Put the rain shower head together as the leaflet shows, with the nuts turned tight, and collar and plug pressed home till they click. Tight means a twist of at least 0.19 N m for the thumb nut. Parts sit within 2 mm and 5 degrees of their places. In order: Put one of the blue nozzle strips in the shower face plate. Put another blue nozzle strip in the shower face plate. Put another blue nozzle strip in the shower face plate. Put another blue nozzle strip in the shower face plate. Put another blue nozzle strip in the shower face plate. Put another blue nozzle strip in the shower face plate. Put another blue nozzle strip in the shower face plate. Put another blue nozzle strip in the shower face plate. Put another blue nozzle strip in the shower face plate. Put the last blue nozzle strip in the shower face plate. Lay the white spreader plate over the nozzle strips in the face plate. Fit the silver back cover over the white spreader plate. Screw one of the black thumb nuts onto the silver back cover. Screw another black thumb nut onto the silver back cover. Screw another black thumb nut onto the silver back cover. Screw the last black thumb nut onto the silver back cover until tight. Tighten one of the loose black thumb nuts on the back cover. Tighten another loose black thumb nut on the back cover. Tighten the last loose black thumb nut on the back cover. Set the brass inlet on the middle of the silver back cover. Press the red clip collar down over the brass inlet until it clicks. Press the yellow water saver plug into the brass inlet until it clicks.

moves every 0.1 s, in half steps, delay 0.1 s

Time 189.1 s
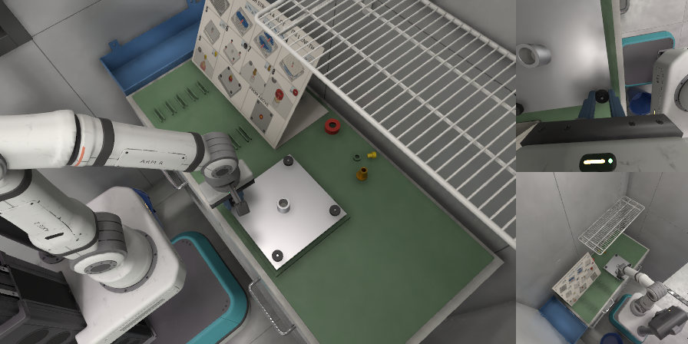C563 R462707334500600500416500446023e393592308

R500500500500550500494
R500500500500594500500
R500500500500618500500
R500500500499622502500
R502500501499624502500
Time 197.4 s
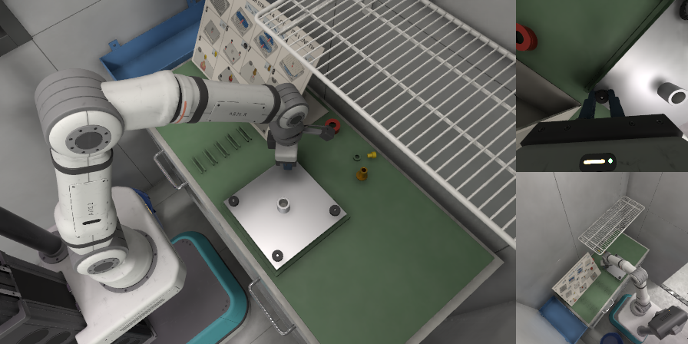C563 R496707360500600500489500401022e425600325

R500498500500508500500
R500498500500548500500
R500498500500590500500
R500498500502612501500
R500498500502616501500
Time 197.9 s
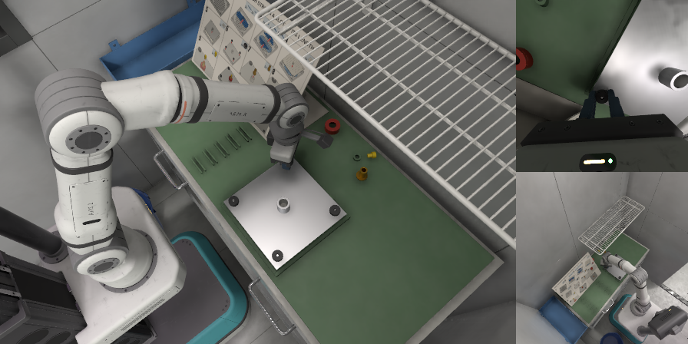C563 R496707360500600500439500421022e425600325

R500498500499616502500
R500498500499616502500
R500498500502616501500
R500498500502616501500
R500498500500616500500
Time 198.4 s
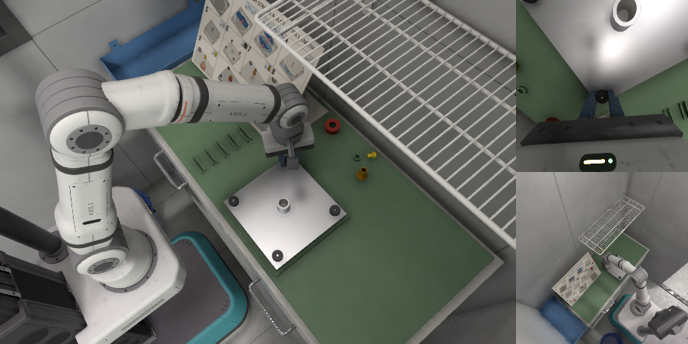C563 R496707360500600500400500503022e425600325

R500498500499616502500
R500498500502616501500
R500498500500616500500
R500498500499616502500
R500498500502616501500
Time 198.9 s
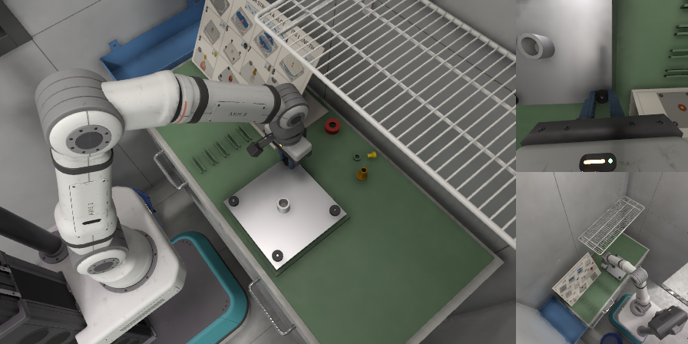C563 R496707360500600500463500593022e425601325

R500498500502616501500
R500498500502616501500
R500498500502616501500
R500498500502616501500
R500498500502616501500
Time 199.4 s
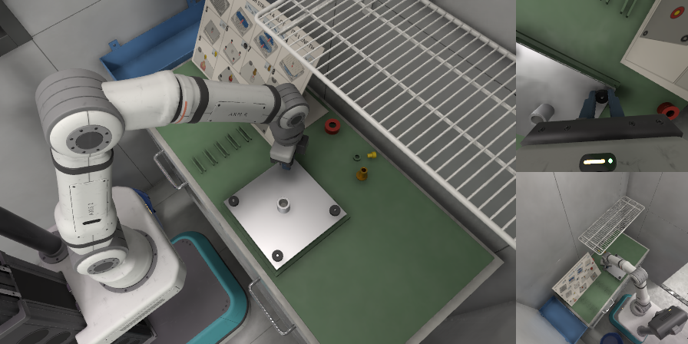C563 R496707360500600500563500578022e425600325

R500498500502616501500
R500498500500616500500
R500498500500616500500
R500498500502616501500
R500498500502616501500
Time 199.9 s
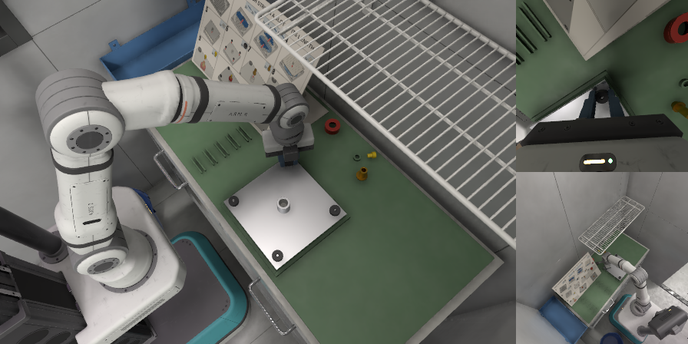C563 R496707360500600500599500483022e425601325

R500498500500616500500
R500498500500608500500
R500498500500570500500
R500498500500528500500
hold
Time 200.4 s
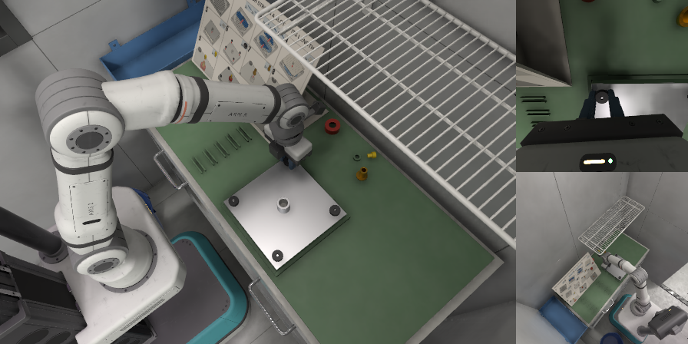C563 R496707360500600500562500422022e425600325

hold
hold
hold
hold
R500496500
hold
hold
R500496500500500500510
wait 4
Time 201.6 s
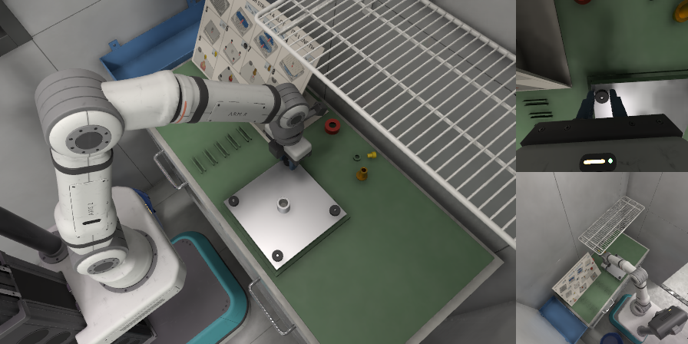C563 R496707360500600500562500421032e425600325

hold
R500500500500474500500
R500500500500430500500
R500500500500396500500
R500500500500386500500
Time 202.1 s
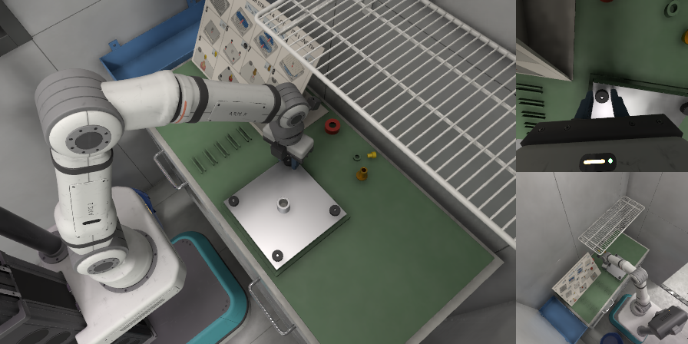C563 R496707360500600500589500455032e425600325

R500500500500384500500
R500500500500384500500
R500500500500384500500
R500500500500384500500
R500500500500384500500
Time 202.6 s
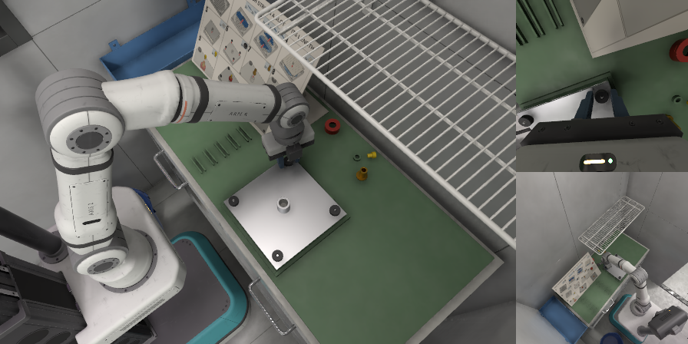C563 R496707360500600500583500556032e425601325

R500500500500384500500
R501500498500384500500
R501498498500384500500
R498498499500384500500
R498500499500384500500
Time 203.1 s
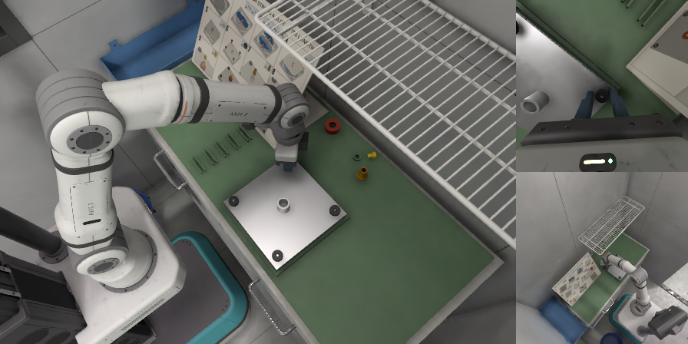C563 R496707360500600500482500598032e425600325

R500500500500384500500
R500500500501384498500
R500500500501384498500
R500500500500384500500
R500498500500384500500
